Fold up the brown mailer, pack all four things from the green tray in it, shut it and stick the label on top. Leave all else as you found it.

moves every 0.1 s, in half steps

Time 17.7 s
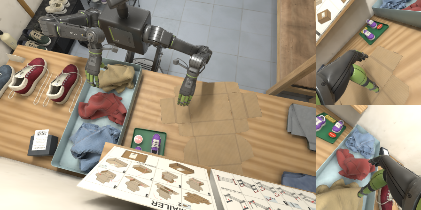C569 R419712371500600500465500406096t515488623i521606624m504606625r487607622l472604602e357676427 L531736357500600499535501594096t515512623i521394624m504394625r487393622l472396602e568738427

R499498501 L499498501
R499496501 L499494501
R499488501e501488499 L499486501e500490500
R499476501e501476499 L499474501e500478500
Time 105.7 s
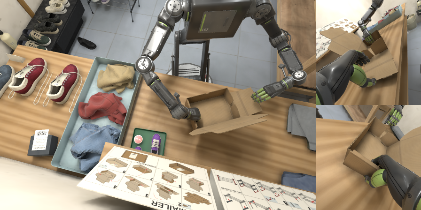C569 R545763332494600499597506525012t515539622i521566624m504566624r487567621l473567610e479698380 L646750360461591484584542535059t515490624i521416626m504416625r488415622l472414609e683724446

R493504501500500503500t502520492i499487496m500492498r501497500l500498500 L497510500500500497500
L497506500
R494504502
Ri500487496m501492497r500497499l500499500
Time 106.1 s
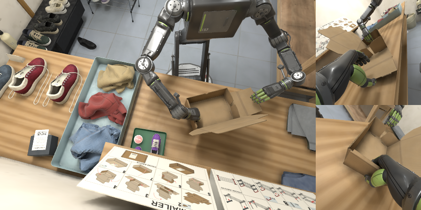C569 R544763332493600499597507525009t515540622i520564624m504565624r488566621l473566610e479698380 L646752360462591484584541535060t515491624i521416626m504416625r488415622l472414609e682725446

hold
hold
R497500503502500496500
R496498501502500490500
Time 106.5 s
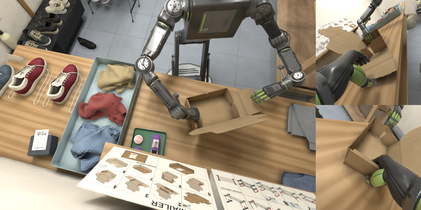C569 R544763332494600499597506525008t515540622i521563624m505564623r488565620l473565610e479698380 L646752360462591484584541535060t515491624i521416626m504416625r488415622l472414609e682725446

R496498501
hold
Rt501517493i500488496m500492498r500497500l500499500
hold
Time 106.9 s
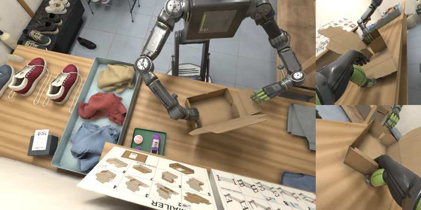C569 R544763332497600500597502525005t515542621i521563624m505563624r488564621l473565610e478699381 L646752360462591484584541535060t515491624i521416626m504416625r488415622l472414609e682725446

hold
Rt501517492i499488496r500496499l500499500
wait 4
Rm500492497r501496499l500499500
R500496503
hold
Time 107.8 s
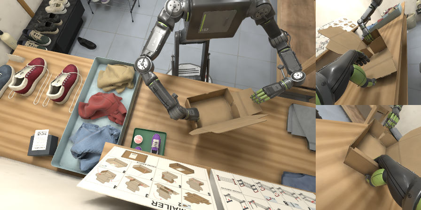C569 R544763332497600500597503525004t515543621i521561624m504562624r488562621l473563610e478699381 L646752360462591484584541535060t515491624i521416626m504416625r488415622l472414609e682725446

hold
hold
R497500500501502492500t499512496i500493498m500494498r500497499
R497502500502502485500t498507498i500495499m500495498r500498499
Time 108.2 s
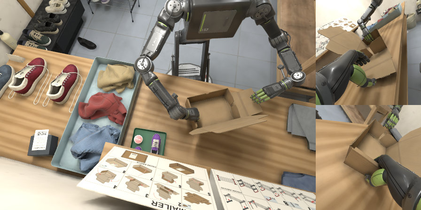C569 R544763332500600500597500524004t515542622i521562624m504562624r488562621l473563610e478699381 L646752360462591484584541535060t515491624i521416626m504416625r488415622l472414609e682725446

R496506501506500479500t498504499i500496499m500496498
R496512501506500479500t499503499l500498499
R499520501504500483500t499502499i500498499m500497499r500499499
R497526503502500490500t500503499i499500500m500499500l500499500
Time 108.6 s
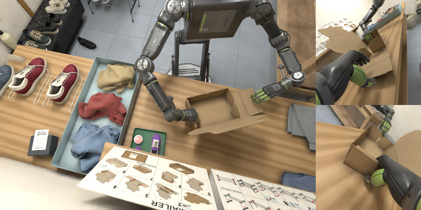C569 R544764332513599503596487524005t514540623i521561624m504561623r488562620l473562609e478703383 L646752360462591484584541535060t515491624i521416626m504416625r488415622l472414609e682725446

R497530503503500495500t500503499i500501501m500500501r500501500l500501500
R497532503r500503501
Rt502505499m500502501l500499500
Ri500499500m500501501l499500500 L499500499
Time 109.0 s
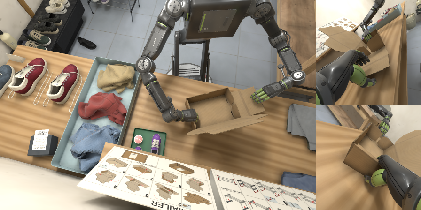C569 R544765332517598503595483524007t514539623i521561624m504561624r488564621l473563609e479704383 L646751361462591484584541534060t515491624i521416626m504416625r488415622l472414609e682725446

R498528504501500510500r500501501
R500524506499500520500
R500518506498502525500t501505499
R497512505499502523500m500499500l501500500e502480490
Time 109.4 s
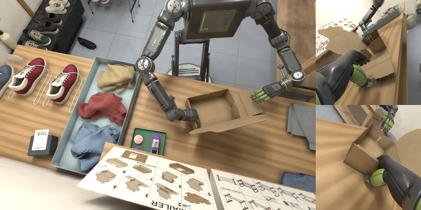C569 R544765331506600500597494524006t515540623i521561625m504562625r488565622l472563609e479702382 L646752360462591484584541535060t515491624i521416626m504416625r488415622l472414609e682725446

R497512505499500514500i499498500r500499500
Rm500498499
hold
Rt501505498
Rt502508498i500496499r500499500 L500500500
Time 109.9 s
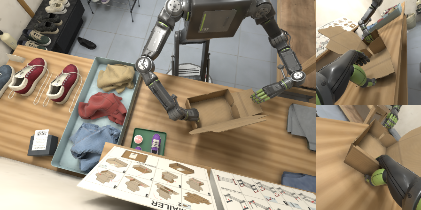C569 R544765332501600500597499524006t514540623i521561625m504562625r488564621l473563609e479700381 L646752360462591484584541535060t515491624i521416626m504416625r488415622l472414609e682724446

Rt503517493i500491497m500495498r500498499 L503514495499502501500
Rt504525488i500486495m500493497r500497499l500499500 L505528490497506505500
Rr500497499 L495528486497506508500
Rt504525488i499486495 L483522483497504508500
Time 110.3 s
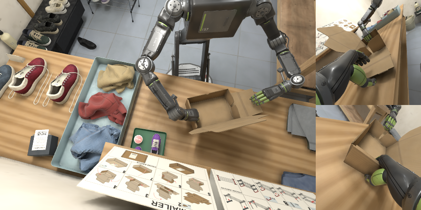C569 R544765331501600500597499524004t515542623i522561624m504561624r488562621l473562609e479700381 L647757358458589484584545531060t515491624i521416626m504416625r488415622l472414609e680726443

Rm501493498l500499500 L467510487497500508500
L461498492497500508500
L462480493497500508500
L464464492497500508500
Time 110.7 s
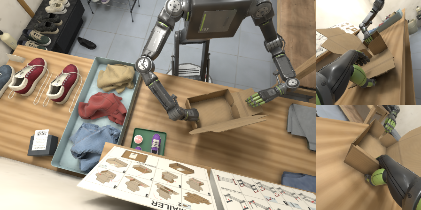C569 R544765332501600500597499524004t515542623i521561624m504561625r488562621l473562609e479700381 L640757356452586482581551530061t515492624i521416626m504416625r488415622l472414609e676729441

L458456492496500511500
L453452489493500514500
L453452489493500514500t500498500
L451450490495500512500e492506491
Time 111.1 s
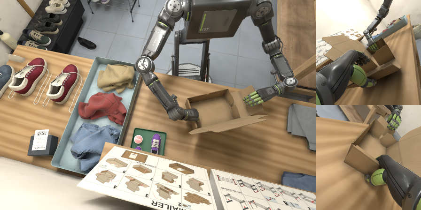C569 R544765332501600500597499524004t515542623i521561624m504561625r488562621l473562609e479700381 L630747353444581479576559528062t515493624i521416626m504416625r488415622l472414609e673731440

L451450490497500508500
L448450490498500504500t501496500
L443456487500500503500t501495500
L440464486t501495500
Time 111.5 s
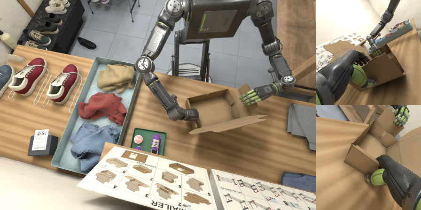C569 R544765332501600500597499524004t515542623i521561624m504561625r488562621l473562609e479700381 L620736351441578478573563527062t515492624i521416626m504416625r488415622l472414609e672731436

L433474485t501495500
L433484485
L440490486
L453488489t501500501
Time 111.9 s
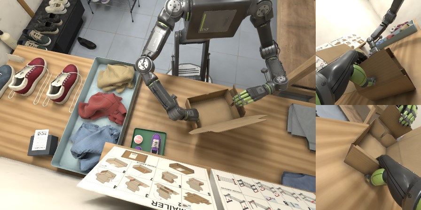C569 R544765332501600500597499524004t515542623i521561624m504561625r488562621l473562609e479700381 L608732348441578478573563527057t515487624i521416626m504416625r488415622l472413609e668733430

L487474498t501501501
L522456507t501501501
L553450515t500501500
L571452520
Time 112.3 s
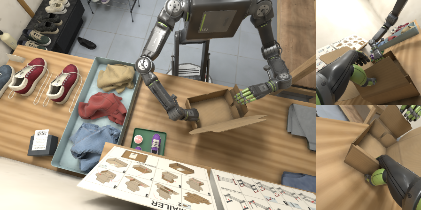C569 R544765332501600500597499524004t515542623i521561624m504561625r488562621l473562609e479700381 L610724348441578478573563527059t516490625i521416626m504416625r488415622l472413609e671730429

L581464522501500499500
L585476524502500496500
L588488527500498494500
L586498531502498496500
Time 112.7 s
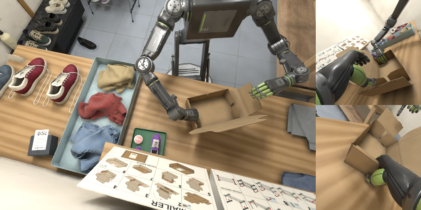C569 R544765332501600500597499524004t515542623i521561624m504561625r488562621l473562609e479700381 L626719352442579478574561527059t516490625i521416626m504416625r488415622l472413609e680725435

L581516535503494495500t499501500
L574532536503490495500
L570546534503490495500
L565554528502492493500
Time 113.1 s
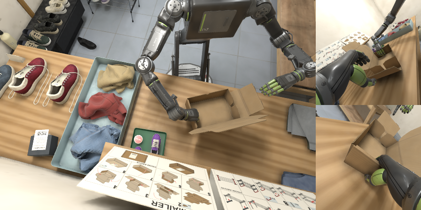C569 R544765332501600500597499524004t515542623i521561624m504561625r488562621l473562609e479700381 L644724359446581476574559533060t515491625i521416626m504416625r488415622l472413609e684723446

L550554520502494493500
L536550514503496495500
L517530507
L504508502
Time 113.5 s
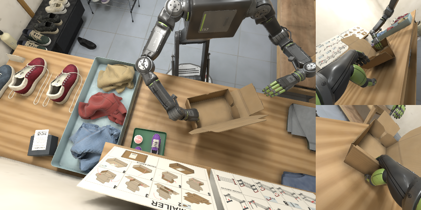C569 R544765332501600500597499524004t515542623i521561624m504561625r488562621l473562609e479700381 L655735363450583476575555537060t515491625i521416626m504416625r488415622l472413609e683724451

hold
hold
L493520501500498500500
L489542499499498501500
